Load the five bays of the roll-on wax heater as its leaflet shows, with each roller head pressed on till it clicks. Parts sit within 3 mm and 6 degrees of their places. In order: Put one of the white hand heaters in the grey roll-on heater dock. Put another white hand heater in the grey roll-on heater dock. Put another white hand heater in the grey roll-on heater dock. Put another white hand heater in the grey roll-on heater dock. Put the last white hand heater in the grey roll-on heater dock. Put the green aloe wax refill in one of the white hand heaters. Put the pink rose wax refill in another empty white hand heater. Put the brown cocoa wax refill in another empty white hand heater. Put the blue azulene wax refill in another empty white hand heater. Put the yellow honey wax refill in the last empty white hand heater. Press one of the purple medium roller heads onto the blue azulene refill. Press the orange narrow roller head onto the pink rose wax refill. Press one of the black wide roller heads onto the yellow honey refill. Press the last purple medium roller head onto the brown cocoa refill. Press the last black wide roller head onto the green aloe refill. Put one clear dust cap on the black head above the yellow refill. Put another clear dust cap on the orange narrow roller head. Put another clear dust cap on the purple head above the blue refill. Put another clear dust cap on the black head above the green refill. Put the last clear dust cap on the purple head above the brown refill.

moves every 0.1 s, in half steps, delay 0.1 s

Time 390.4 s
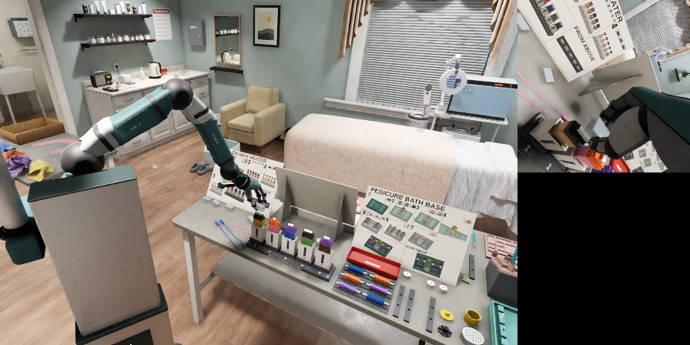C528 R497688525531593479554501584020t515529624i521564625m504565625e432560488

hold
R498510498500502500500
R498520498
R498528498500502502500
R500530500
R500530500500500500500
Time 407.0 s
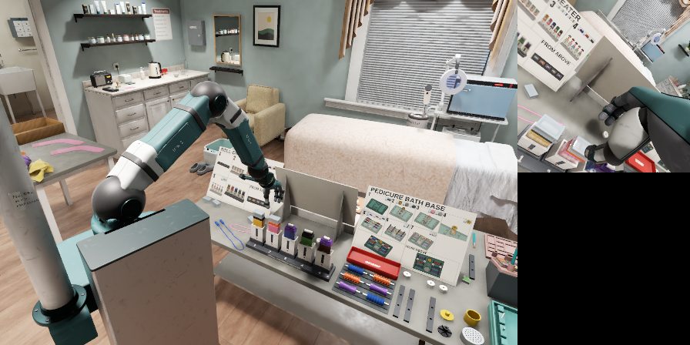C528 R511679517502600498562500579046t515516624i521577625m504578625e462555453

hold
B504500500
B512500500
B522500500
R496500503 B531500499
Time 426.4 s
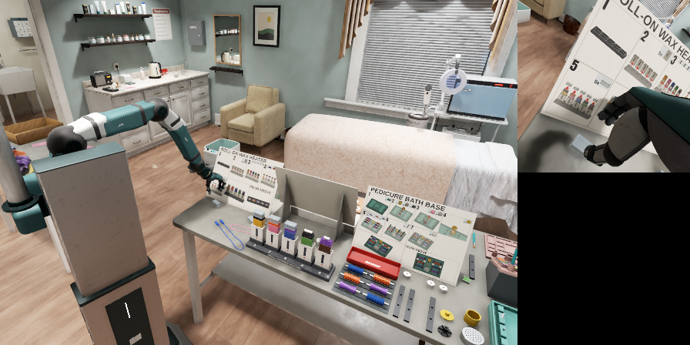C528 R438723604493599508576500564047t515516624i521577625m504578625e394594547

R511550484500504500500
R506522491
hold
hold
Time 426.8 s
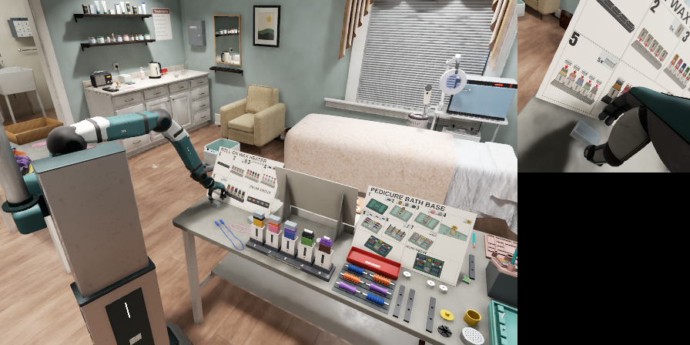C528 R440730602493599508578500563047t515516624i521577625m504578625e395600546

R500500500
R500502500t500504500i500496500m500496500
R496508503i500498500m500499500
R495516505500498500500i500497500m500496500
R494524509t500505500i500497500m500499500
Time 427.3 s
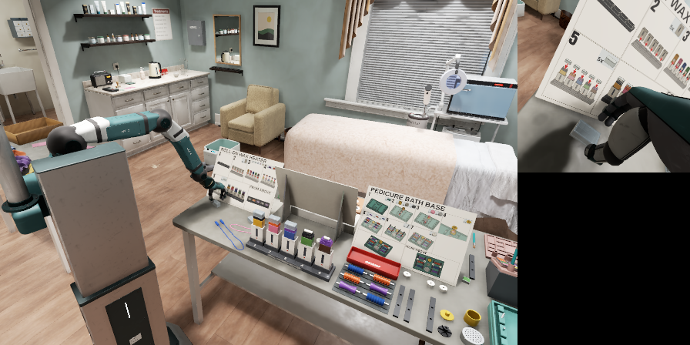C528 R440731602493599508577500563042t515518624i521575625m504576625e395602546

R492530512500496498500t500503500i500496500m500496500
R492528510t500510500i500489500m500489500
R495520507t500510500i500489500m500489500
R496510503t500510500i500495500m500490500
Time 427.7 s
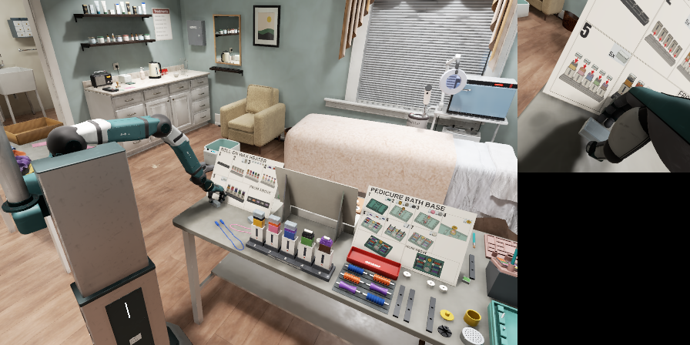C528 R438736604493599508576500565027t516525624i521567625m504568625e393608547

R498504500t500498500
R498502500500500500500t500502499i500497499m500500499
Rt501510497i500491497m500498498
R500502500t501518495i499488497m500497498
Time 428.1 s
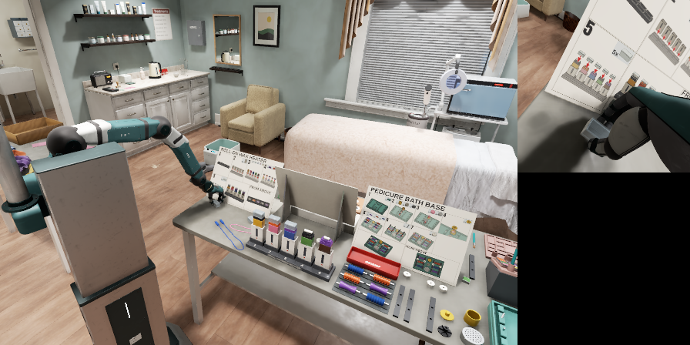C528 R438737605493599508576500565022t515527624i521564625m504564625e393608547

Rt501518495i499489497m500496499
R500498500m500495499
R498484502i500489496
R495464507500498500500
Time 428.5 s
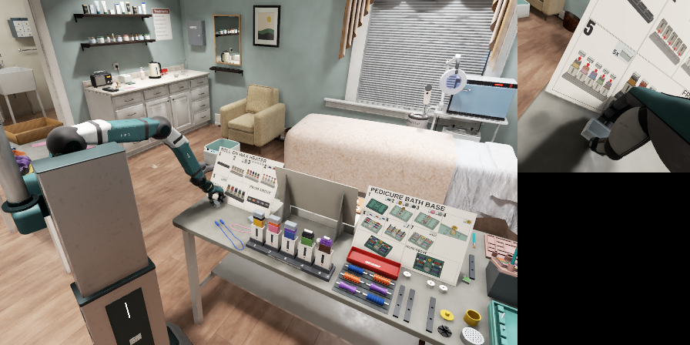C528 R438737605493599508576500565020t515529624i521563625m504564625e393607547

R488434512500496500500t502517495
R481410518500494500500
R478396522500494500500
R476392525500494500500
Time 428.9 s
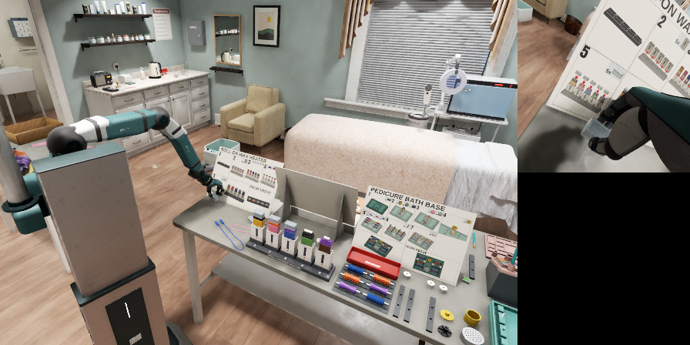C528 R435722608494599508574499567020t515528624i521563625m504564625e391591548

R476390525498494500500
R474392525498492500500
R474394525498494500500
R476398523500494500500
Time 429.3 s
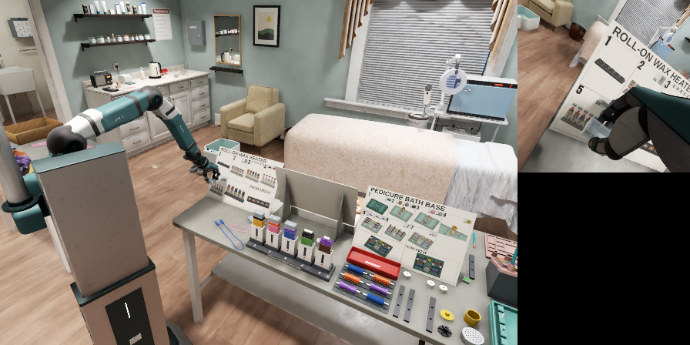C528 R430700612494600508571499571020t515528624i521563625m504564625e386572547

R481420518
R486448511498496500500
R493476507
hold
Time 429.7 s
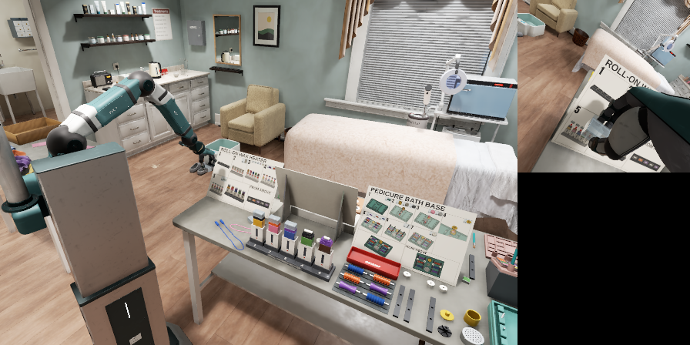C528 R427685615493600507569499573020t515528624i521563625m504564625e382563545

R500498502
hold
hold
hold
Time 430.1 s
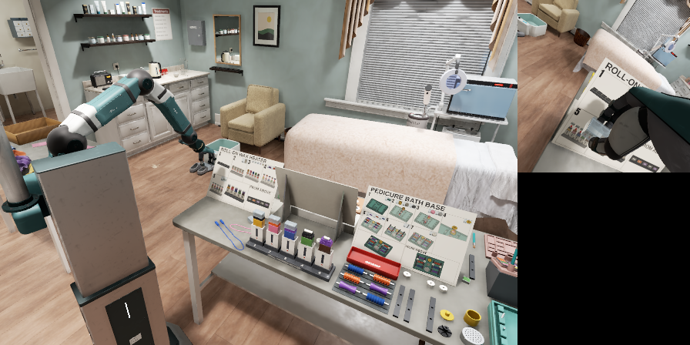C528 R427685615493600507568500573020t515528624i521563625m504564625e382563545

B499500500
B495500501
B489500502
B482500503
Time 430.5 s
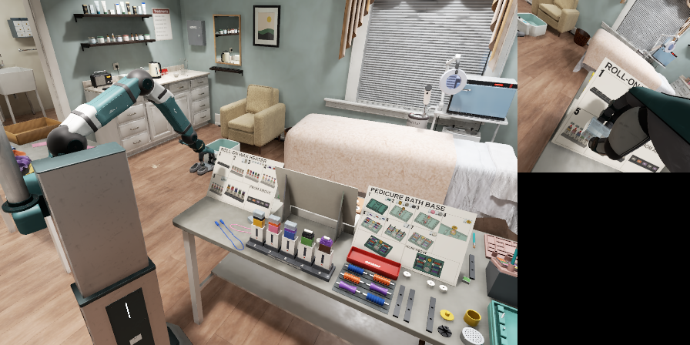C528 R427685614493600507568500573020t515528624i521563625m504564625e383563544

B476500504
B470500505
B464500507
B459500508
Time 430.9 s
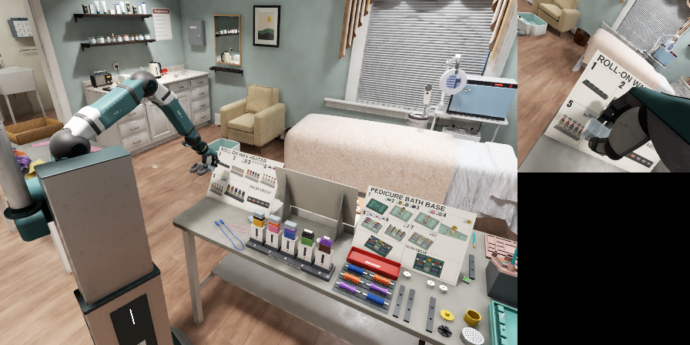C528 R434685607493600507567500574020t515528624i521563625m504564625e390563535

B454500509
B449499509
B444499510
B440499509
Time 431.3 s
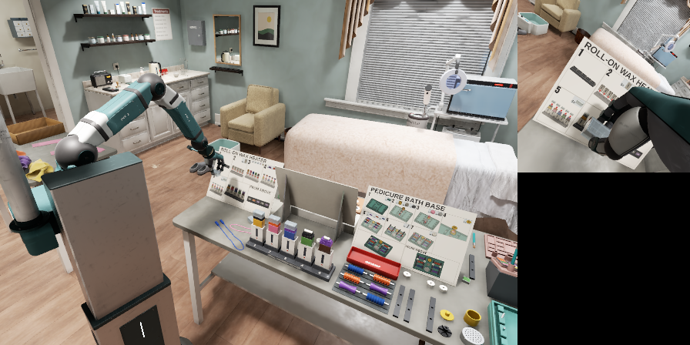C528 R444685594493600506565500576020t515528624i521563625m504564625e403563521

B437500509
B433499511
Rt503517495i499489497m501495498 B430499513
B427499512
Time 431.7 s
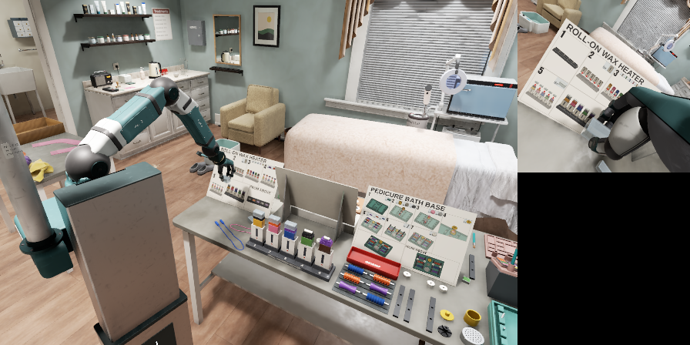C528 R459685577493600506563500578020t515528624i521563625m504564625e420563503

B426499511
B424499513
B423499513
B423499512
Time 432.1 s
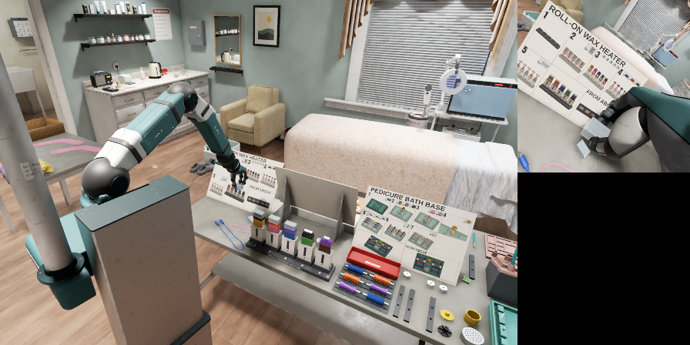C528 R477685558492600506560500580020t516529624i521563625m505564625e440563483

B423499513
B423499513
B425499512
B425499512
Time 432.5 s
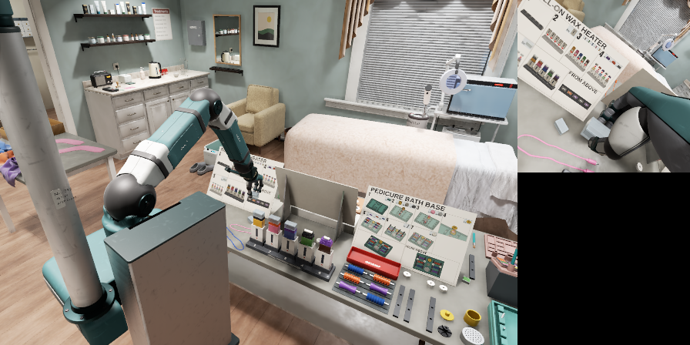C528 R495685540492600506557500582020t516529624i521563625m505564625e462563463

B427499512
B430499512
B434499511
B437499510
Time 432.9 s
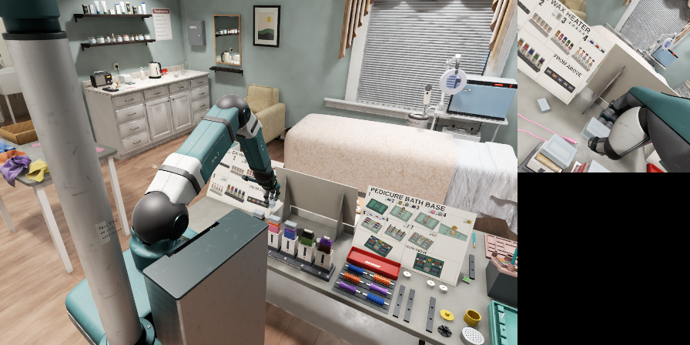C528 R513685523492600506554500584020t516529624i521563625m505564625e482563446

B441500509
B445500509
B449500509
B455499509
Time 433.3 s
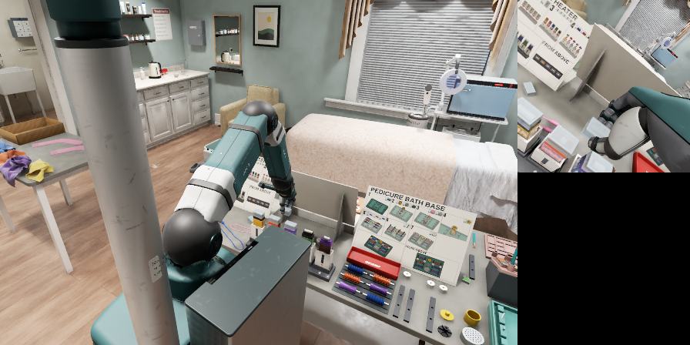C528 R528685511492600505552500586020t516529624i521563625m505564625e499563433

B460500507
B466500505
B471500504
B477500505
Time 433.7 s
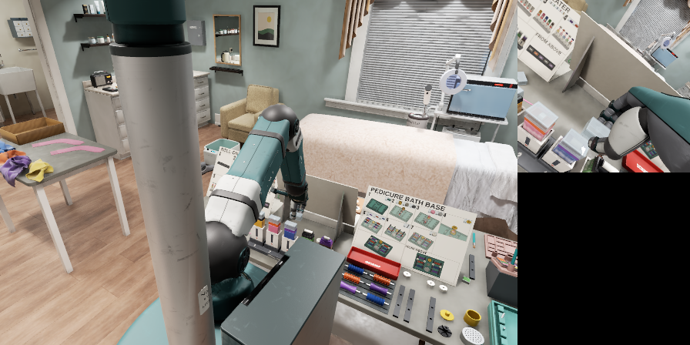C528 R537685503492600505550500586020t516529624i521563625m505564625e509563425

B483500503
B490500502
hold
hold
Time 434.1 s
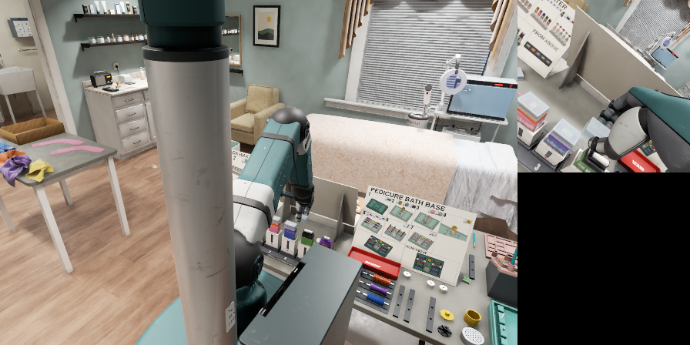C528 R540685501492600505550500587020t516529624i521563625m505564625e513563422

hold
hold
hold
R512504488500502500500
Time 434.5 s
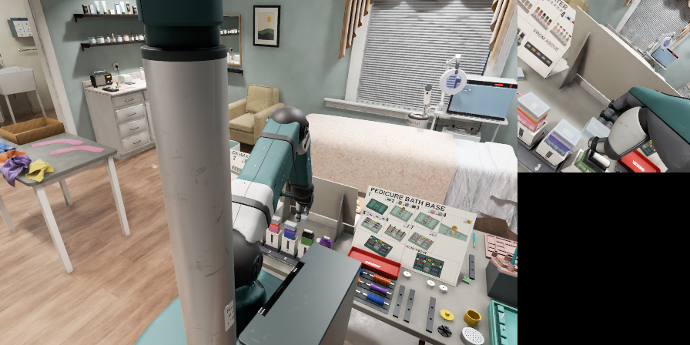C528 R540685501492600505550500587020t516529624i521563625m505564625e513563422

R524510477498504498500
R535522467498504498500
R536530463498506498500
R524536473
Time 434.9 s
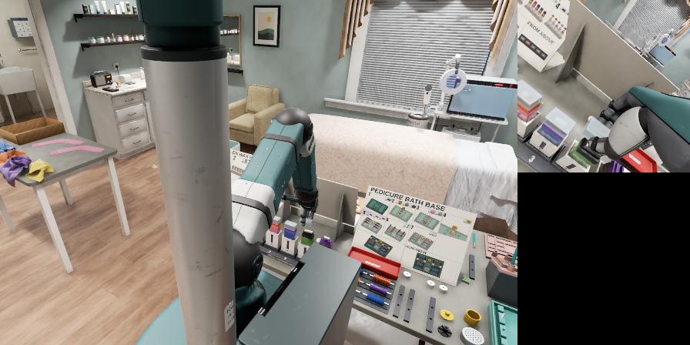C528 R546689495493600504552500585020t516529624i521563625m505564625e517564421

R510534490
R502532498
R500528500
R500518500
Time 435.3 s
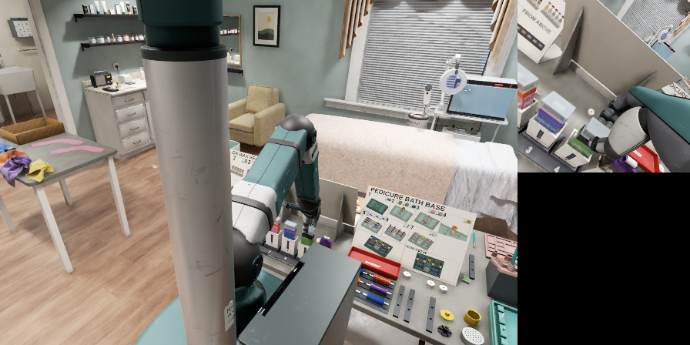C528 R547696494493600504553500585020t516529624i521563625m505564625e518569423

hold
hold
hold
Rt501509498i500494498m500497499
Rt500499500i500499500m500499500
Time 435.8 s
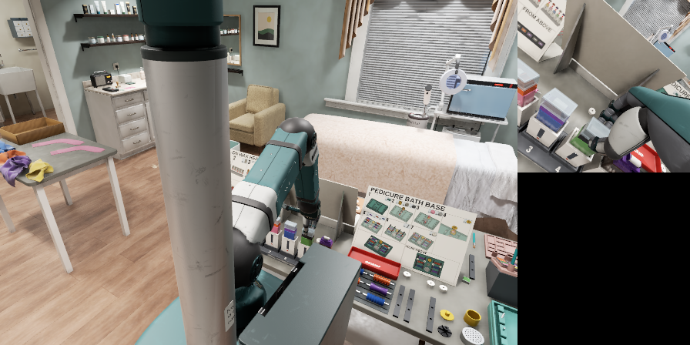C528 R547696494493600504553500585020t516528624i521563625m505564625e518570423

Rt500498500i500502500m500502500
Rt500496500i500504500m500505500
Rt500493500i500510500m500509500
hold
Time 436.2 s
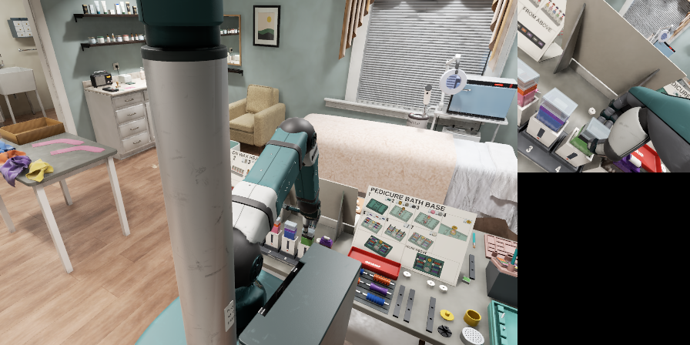C528 R547697494493600504553500585030t516524624i521568625m505569625e518570423

Rt500497500
Ri500501500
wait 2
R500482500
R502464500502502502500t500495500i500505500m500504500
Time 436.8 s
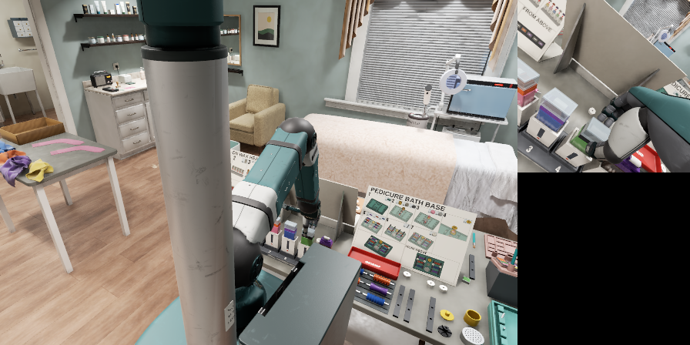C528 R547696494493600504553500585038t516521624i521573626m505573625e518569423

R504450499507512507500
R506446501510522512500
R509444503513528516500i500501500
R509448503513528516500
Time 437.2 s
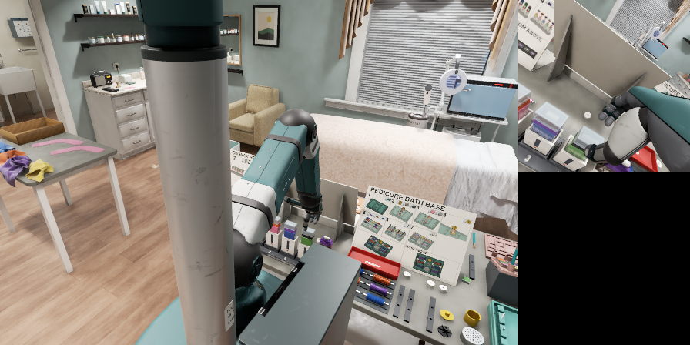C528 R548686494488599510562499579046t515516624i521578626m504577625e517561419

R506460501511522514500
R504474501508516509500
R502488502
hold
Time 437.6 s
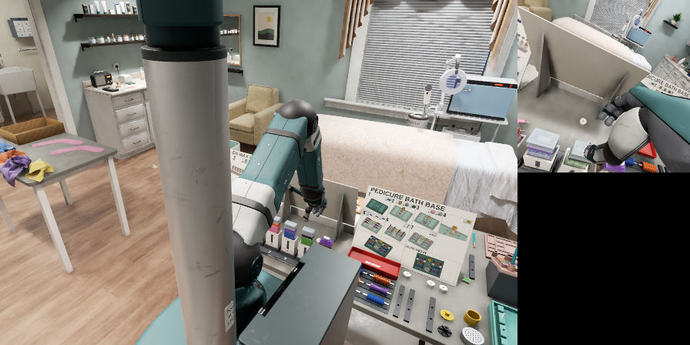C528 R549678495482596520573500569047t516516624i521578626m504577625e517557417

R500500500500500500500
hold
hold
B504500499
B512500497
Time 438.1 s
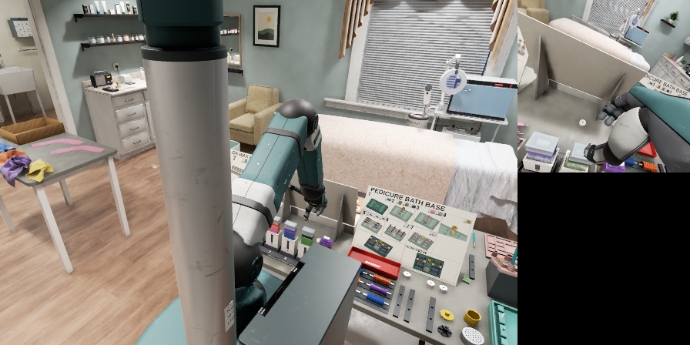C528 R549678495482596520573500569047t516516624i521578626m504577625e517557417

B521500495
B530500493
B539500491
B546499489
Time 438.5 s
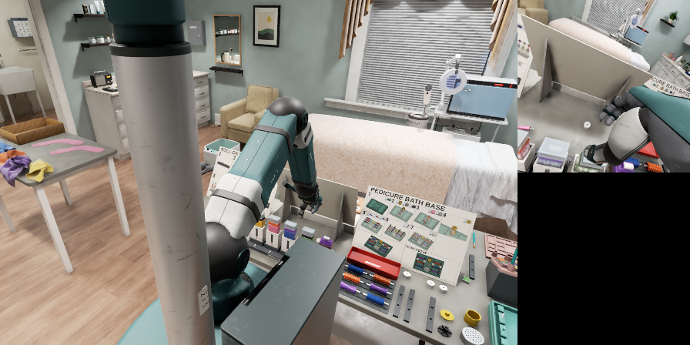C528 R542678501482596520574500567047t516516624i521578626m504577625e508557423

B553499487
B559499486
R498500500 B564499486
B568499484
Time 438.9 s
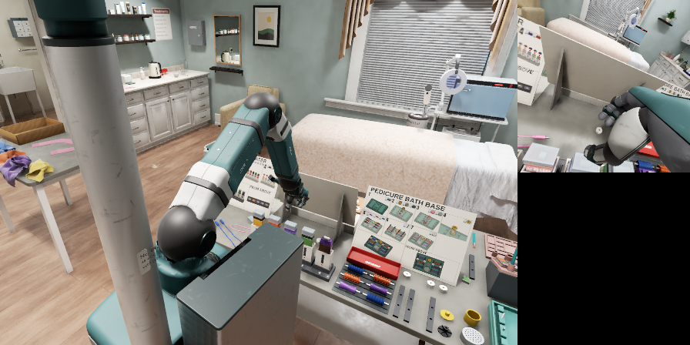C528 R529678513483596521577500564047t516516624i521578626m504577625e492557436

B571499484
B572499483
B573499483
B574499483
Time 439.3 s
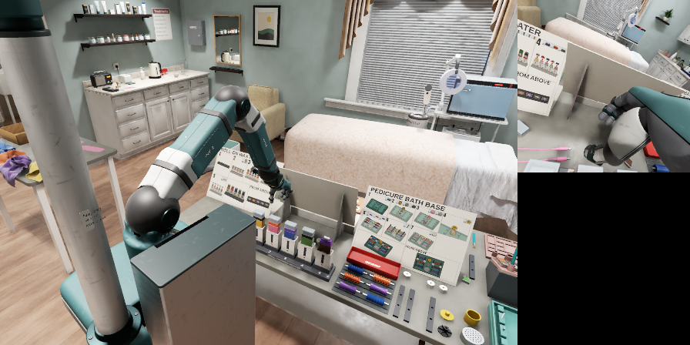C528 R513678528484596522580500560047t516516624i521578626m504577625e473557454

B572499483
B568499483
B565499485
B560499486
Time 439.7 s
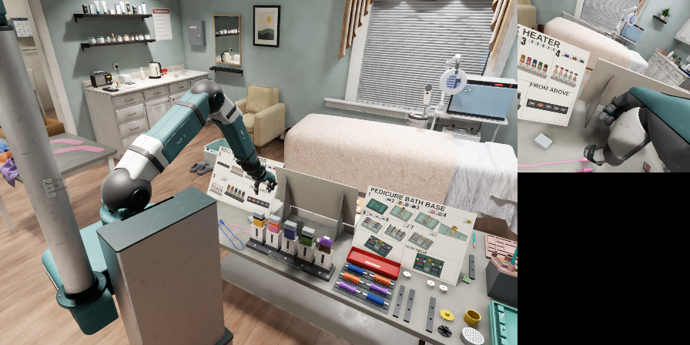C528 R498678544485596522582500557047t516516624i521578626m504577625e454557471

B554499487
B547499489
B541499492
B532500494
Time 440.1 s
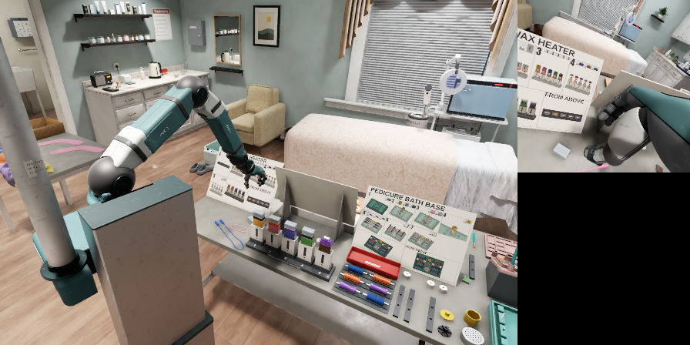C528 R489678555486596523584500554047t516516624i521578626m504577625e442557484

B523500496
B514500497
hold
hold
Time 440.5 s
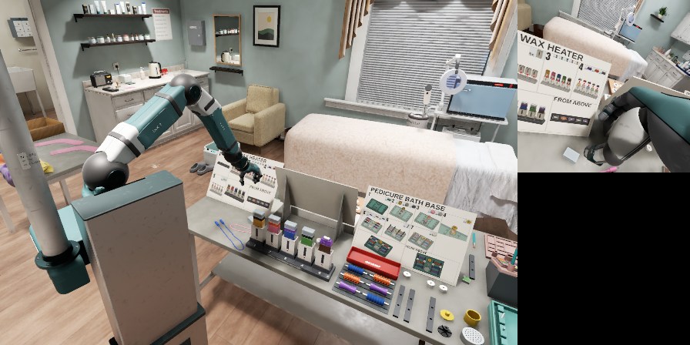C528 R485678560486596523585500553047t516516624i521578626m504577625e438557489

R502502498 B500500500
R502514500
R503534504
R505562507
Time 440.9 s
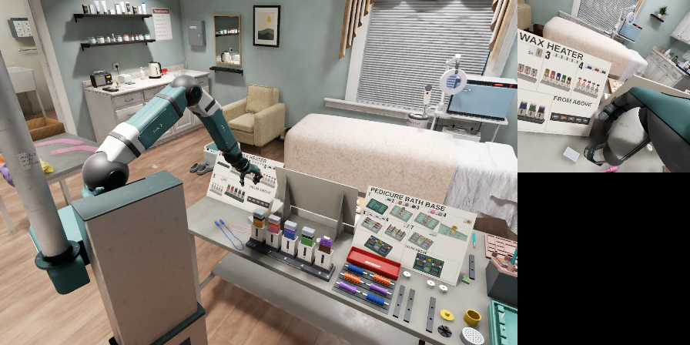C528 R485681560486596523585500553047t516516624i521578626m504577625e439559490

R510588508
R512602508500500500500
R512606508
R511606506
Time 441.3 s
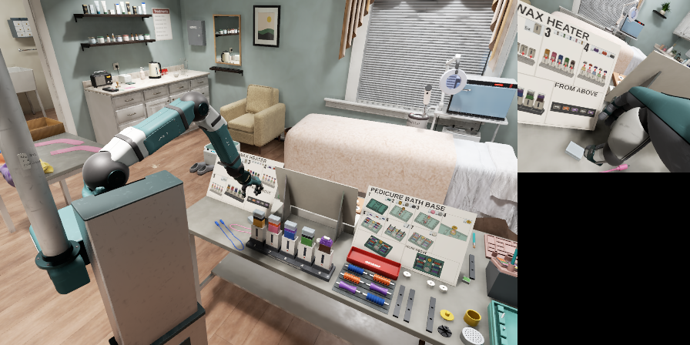C528 R487701562486596522585500553047t516516624i521578626m504577625e443576496

R511606506
R513604506
R511598506
R509576504
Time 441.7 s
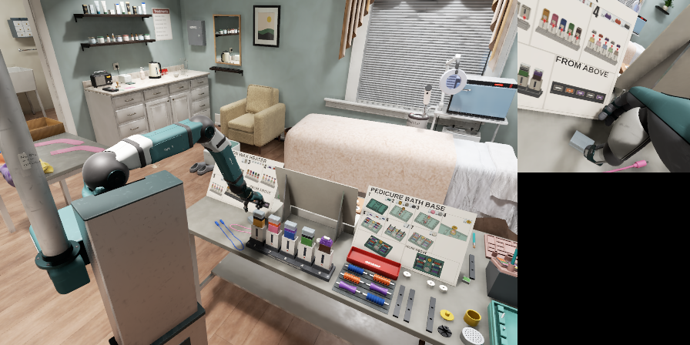C528 R490723563486597522585500553047t516516624i521578626m504577625e446597498

R507550503
R504524501
R502508500500500500500
hold
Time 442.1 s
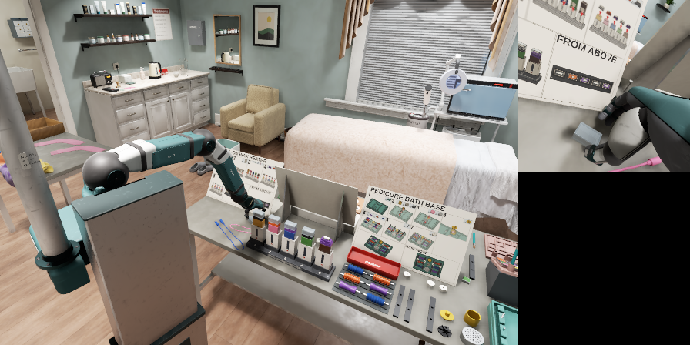C528 R490730564486597522585500553047t516516624i521578626m504577625e446605498

hold
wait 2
R498506502t500502500i500498500
R497516507t500508499i500494499m500498499
R494526509500498500500t500503500i500498500m500499500
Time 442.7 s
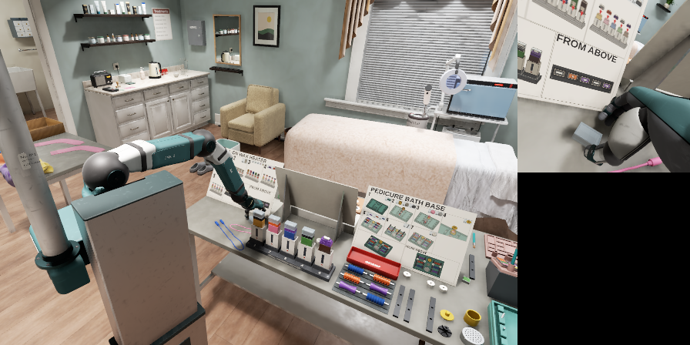C528 R490731564486596522585500553043t516518624i521576625m504577625e446606498

R492532510t500508499i500495499m500497500
R494528509502498498500t500507501i500491501m500491501
R495520507t499509500i500489500m500489500
R497512505t499509501i500490500m500488500
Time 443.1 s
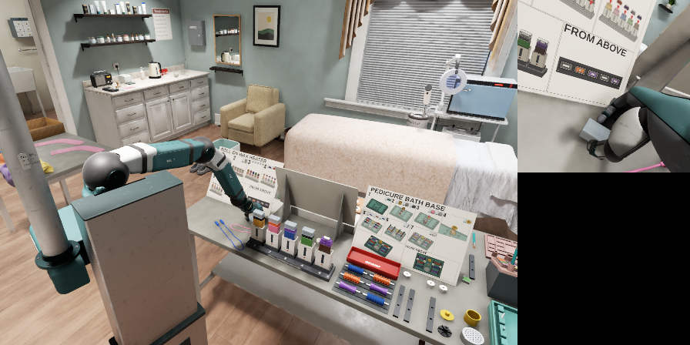C528 R489737566486596522584499554026t515527624i521567626m504569625e444613498

R498504502500500500500t500503500m500495500
Rt501500500i500498500m499500500
Rt501508497i499495498m500499498
Rt501515495i499491497m500496498
Rt502518494i499488496m500495498
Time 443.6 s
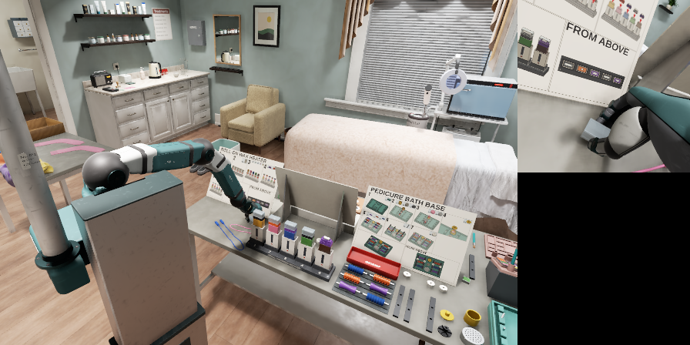C528 R489737567486596522584499554021t515528624i521564625m504565625e444614498

R500498500
R500484498i499487496m500494498
R496464499t501517495
R490434500
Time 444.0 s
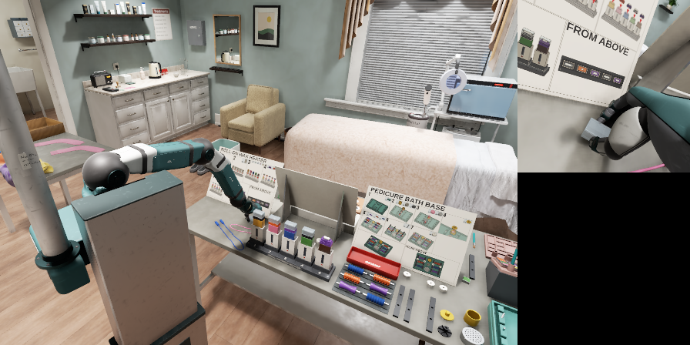C528 R488735566486596523584499554020t515529624i521564625m504565625e444610499

R484410499500498500500
R481394497
R479390496500500502500
R477390498500500502500
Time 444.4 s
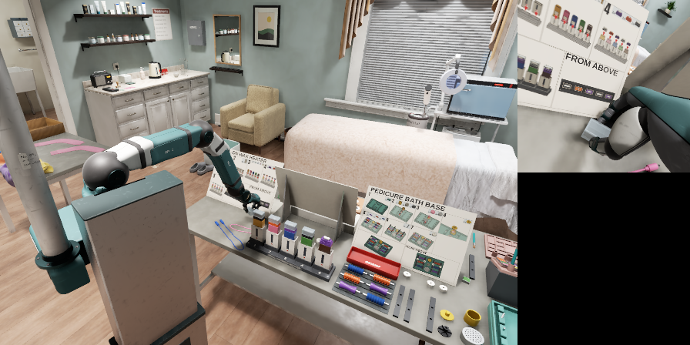C528 R485716566486596523584499555020t515529624i520563625m504565625e443588499

R477390498
R477392498498498502500
R479398498
R484422499500498500500
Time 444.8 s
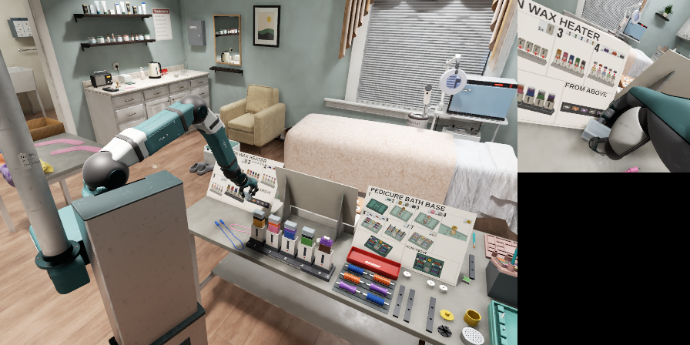C528 R481694565485596524583500555020t515529624i520563625m504565625e439568495

R488448500
R492476501
R496490503
hold
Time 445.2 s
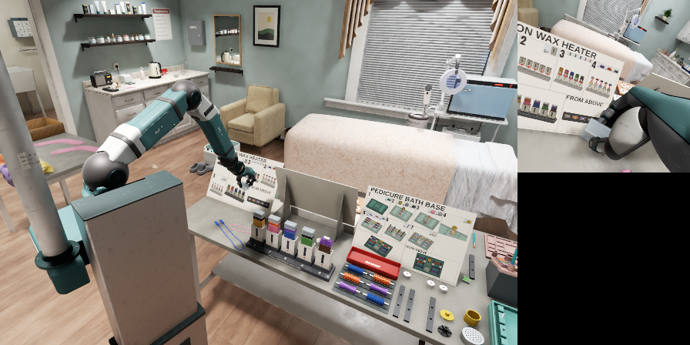C528 R479685565485596524583499556020t515529624i520563625m504565625e437562493

R500500500
hold
B497500501
B491500503
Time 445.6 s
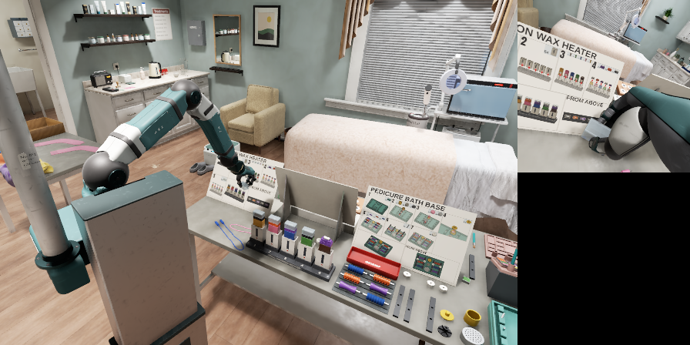C528 R479685565485596523583499556020t515529624i520563625m504565625e437562493

B484500505
B478500507
B472500509
B465500512
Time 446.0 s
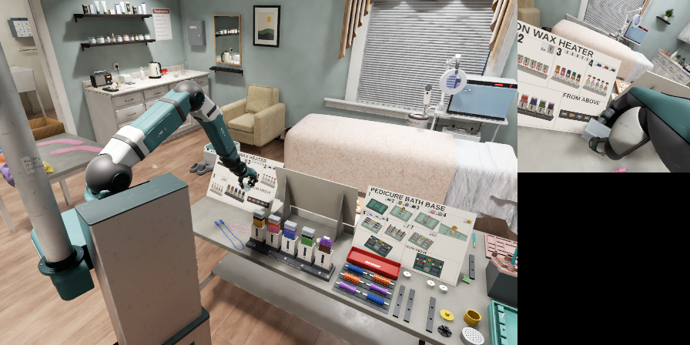C528 R483685560484596523582499558020t515529624i520563625m504565625e442562488

B459499514
B454499516
B449499516
B444499517
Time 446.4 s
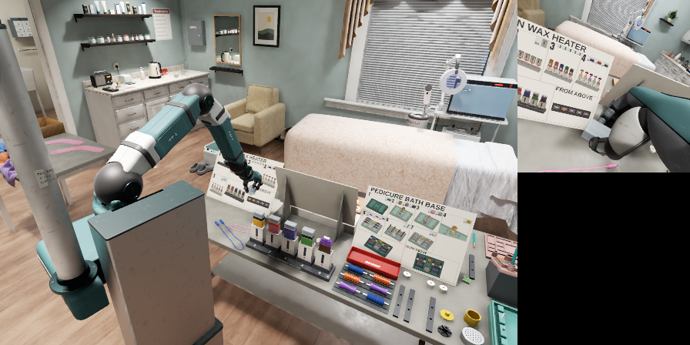C528 R490685550483596522579499561020t515529624i520563625m504565625e452562476

B440499519
B436499520
R498500500 B432499522
B429498524
